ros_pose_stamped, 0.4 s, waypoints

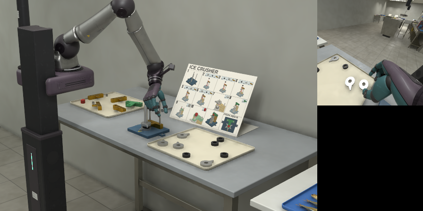R 284 -392 142, 11 -45 -89, -97 -23 0, 26, tips 15 18 124, 15 75 125, 6 43 74, -10 40 66, -22 39 59. Base. Camera -1142 -1862 813, 66 69 -30, 72 -69 0
pose: {position: {x: 0.2835, y: -0.3916, z: 0.1423}, orientation: {x: 0.761, y: -0.603, z: 0.188, w: 0.149}}
gripper: {position: 0.0262}
thumb: {thumb_x: 0.0149, thumb_y: 0.0182, thumb_z: 0.1241}
index: {index_x: 0.0151, index_y: 0.0753, index_z: 0.1252}
middle: {middle_x: 0.0063, middle_y: 0.0434, middle_z: 0.0744}
ring: {ring_x: -0.0098, ring_y: 0.0401, ring_z: 0.0662}
little: {little_x: -0.0216, little_y: 0.0394, little_z: 0.0592}
base: {forward: 0.0000, left: 0.0000, turn_left: 0.000}

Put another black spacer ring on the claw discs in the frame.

pose: {position: {x: 0.2486, y: -0.5402, z: 0.0782}, orientation: {x: 0.788, y: -0.568, z: 0.190, w: 0.139}}
gripper: {position: 0.0277}
thumb: {thumb_x: 0.0149, thumb_y: 0.0178, thumb_z: 0.1243}
index: {index_x: 0.0151, index_y: 0.0764, index_z: 0.1254}
middle: {middle_x: 0.0063, middle_y: 0.0435, middle_z: 0.0748}
ring: {ring_x: -0.0098, ring_y: 0.0401, ring_z: 0.0667}
little: {little_x: -0.0209, little_y: 0.0386, little_z: 0.0591}
base: {forward: -0.0001, left: -0.0001, turn_left: 0.000}
